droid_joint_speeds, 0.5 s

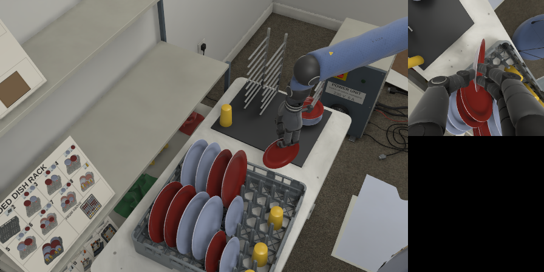R joints 111 22 -111 108 -70 10 4, 734 -17 1022, 8 2 -100, -98 17 -7, 0, tips 0 -11 175, 15 8 178, -15 9 178. Torso joints 721. Base. Camera -47 712 2219, 59 -30 -75, -47 -88 -1

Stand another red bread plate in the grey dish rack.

[0.08, -0.36, -0.03, -0.01, 0.00, -0.15, -0.65, 1.00, 0.000, 0.000, 0.000, 0.000, 0.000, 0.000, 0.000, 0.000, 0.000, 0.002, 0.000, 0.000, 0.000]
